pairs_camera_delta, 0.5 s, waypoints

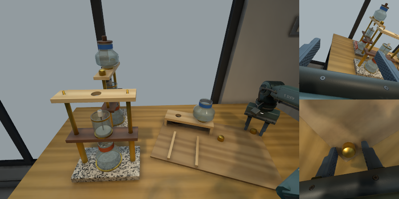R 478 141 669, 0 88 48, -74 -32 59, 48. L -417 122 187, 8 -41 91, 98 -11 -14, 110. Base. Head -28 29. Camera 465, 0 -88 -48

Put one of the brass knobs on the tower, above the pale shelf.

R: position x=+0 y=+0 z=+0 rotation rx=-0.2 ry=+0.0 rz=+0.0 grip=-40 | head pan=+0.1 tilt=+0.0
